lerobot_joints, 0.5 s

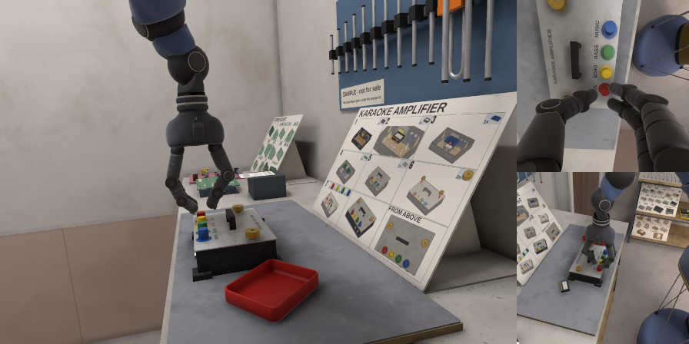R joints 135 19 -119 121 -57 31 25, 598 1 103, 0 1 -100, -96 26 1, 16, tips 0 -20 177, 15 19 178, -15 19 178. Torso joints 449. Base. Camera 419 -614 252, 45 88 -16, 88 -46 -7
{"j1.pos": 135.4, "j2.pos": 18.9, "j3.pos": -118.8, "j4.pos": 121.0, "j5.pos": -57.2, "j6.pos": 30.5, "j7.pos": 25.5, "grip.pos": 11, "thumb_x.pos": 0.0, "thumb_y.pos": -20.2, "thumb_z.pos": 176.6, "index_x.pos": 15.2, "index_y.pos": 18.8, "index_z.pos": 178.2, "middle_x.pos": -15.2, "middle_y.pos": 18.8, "middle_z.pos": 178.2, "t1.pos": 449.3, "forward.pos": 0.0, "left.pos": 0.0, "turn_left.pos": 0.0}

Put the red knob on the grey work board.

{"j1.pos": 133.9, "j2.pos": 18.6, "j3.pos": -119.3, "j4.pos": 121.6, "j5.pos": -56.7, "j6.pos": 28.5, "j7.pos": 26.0, "grip.pos": 11, "thumb_x.pos": 0.0, "thumb_y.pos": -20.5, "thumb_z.pos": 176.7, "index_x.pos": 15.2, "index_y.pos": 19.2, "index_z.pos": 178.3, "middle_x.pos": -15.2, "middle_y.pos": 19.2, "middle_z.pos": 178.3, "t1.pos": 449.3, "forward.pos": 0.0, "left.pos": 0.0, "turn_left.pos": 0.0}
